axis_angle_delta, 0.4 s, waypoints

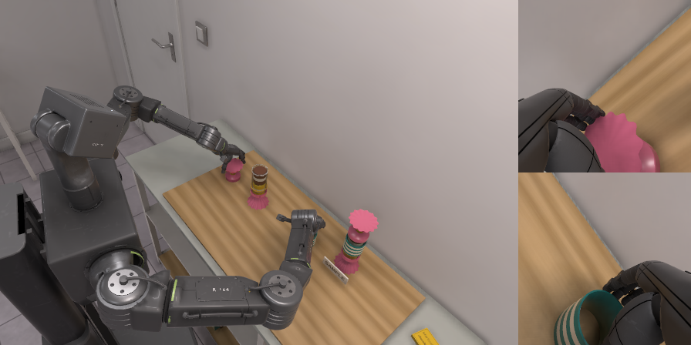R 636 -62 55, 0 0 -100, 86 52 0, 78, tips 13 -7 104, 18 84 105, 4 84 105, -11 85 102, -23 84 88. L 535 320 76, 0 0 -100, -97 -23 0, 81, tips 12 10 103, 18 -88 105, 3 -89 106, -11 -90 102, -23 -87 86. Base. Camera 134 -605 1016, 35 63 -69, 89 -45 4

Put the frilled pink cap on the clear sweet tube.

right position: 0.0 0.1 -0.1; rotation: -0.19 0.32 0.93 0.4; gripper: 5.2; thumb: 0.0 1.2 0.0; index: 0.0 -1.3 0.0; middle: 0.0 -1.4 0.0; ring: 0.0 -1.6 0.0; little: 0.0 -0.8 0.4
left position: 0.0 0.0 0.0; thumb: 0.0 0.0 0.0; index: 0.0 -0.1 -0.1; middle: 0.0 0.0 0.0; ring: 0.0 0.1 0.0; little: 0.0 0.0 0.0
base: 0.0 0.0 0.0
